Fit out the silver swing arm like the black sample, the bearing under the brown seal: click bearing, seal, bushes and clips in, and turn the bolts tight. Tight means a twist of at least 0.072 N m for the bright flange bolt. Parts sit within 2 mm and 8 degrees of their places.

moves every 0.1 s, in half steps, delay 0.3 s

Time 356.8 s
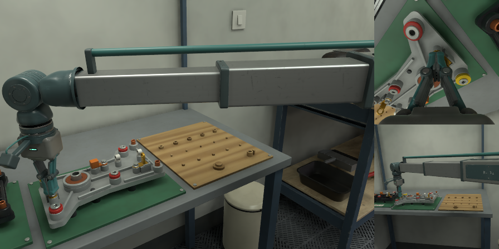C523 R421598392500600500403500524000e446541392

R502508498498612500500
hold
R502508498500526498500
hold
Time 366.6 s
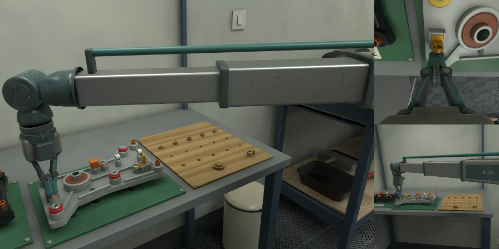C523 R421598391500600500573500569000e446540392

R500510500500524500500
R500508500500588500500
R500508500500630500500
R500508500500648500500
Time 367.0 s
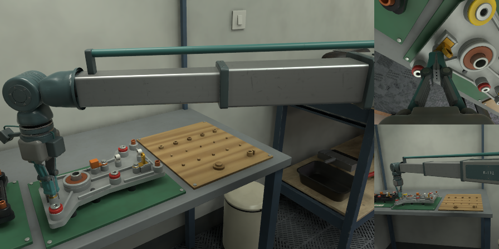C523 R421598391500600500528500596000e446541392

R500508500500656500500
R502508500500658498500
R502508500500658498500
R504508500500658498500
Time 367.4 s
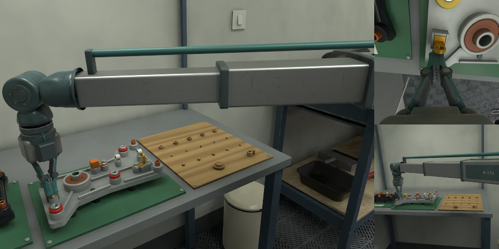C523 R421598391500600500580500560000e446541392

R504508500500658500500
R504508500500658500500
R502508498500658500500
R502508498500658500500
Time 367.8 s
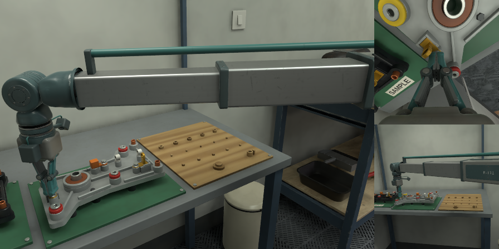C523 R421598392500600500597500477000e446541392

R502508498500658500500
R502508498500656500500
R502508500498656498500
R502508498498658498500
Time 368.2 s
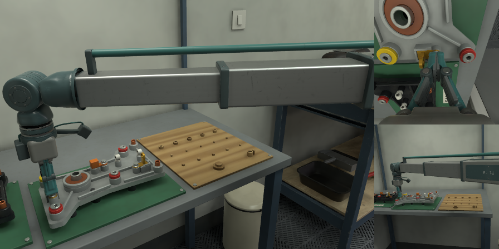C523 R421598392499600500535501406000e446541392

R502508498498658500500
R502508498500658500500
R502508498500658500500
R502508498500650500500
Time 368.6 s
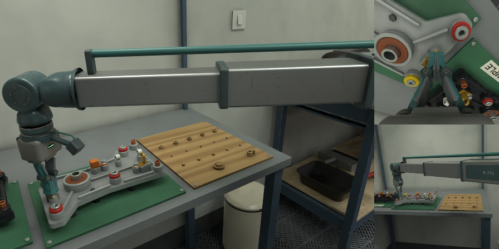C523 R421598392500600500461500408000e446541392

R500508498498610500500
R500508500
hold
hold
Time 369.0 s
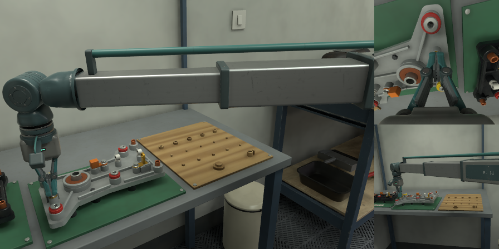C523 R421598391500600500405500468000e446541392

R500508502500504498500
hold
hold
hold
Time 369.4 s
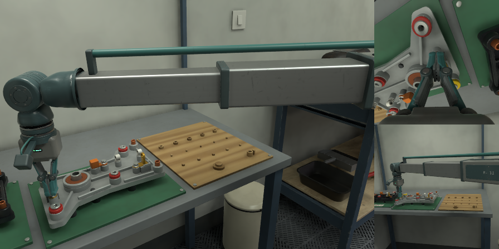C523 R421598391500600500401500485000e446541392

R500500502
R500494502500496500500
R500492502500466500500
R500492500500430500521
R500496500500404500500
R500500500500392500500
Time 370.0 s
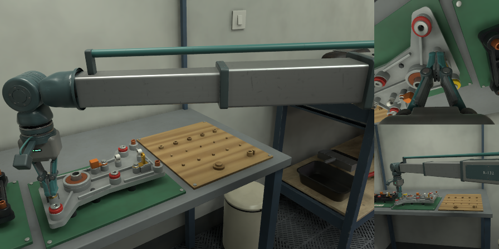C523 R421598391500600500401500485000e446541392

R500500500500388500500
R500500500500392500500
R502500500500420500500
hold
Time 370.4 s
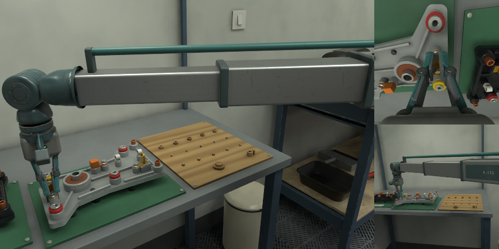C523 R421597391500600500417500444015e446540392

R502506500
R502512500
R500514500
R500512500500500500487
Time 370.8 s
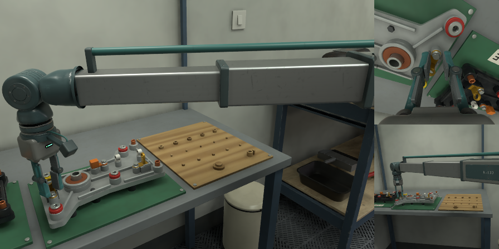C523 R422597391500600500454500411021e446540392

R500508500
hold
hold
hold
